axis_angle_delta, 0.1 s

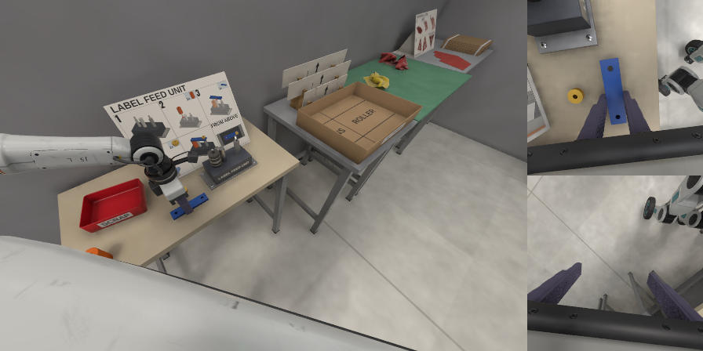R 334 -496 342, 0 0 -100, 0 100 0, 128. L 365 346 15, 0 0 -100, -60 -80 0, 31. Camera 144 19 546, 61 15 -78, 24 -97 0

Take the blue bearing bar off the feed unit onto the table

right position: 0.0 0.0 0.0; rotation: 0.11 -0.09 -0.99 0.1
left position: 0.0 0.0 -0.1; gripper: 5.2
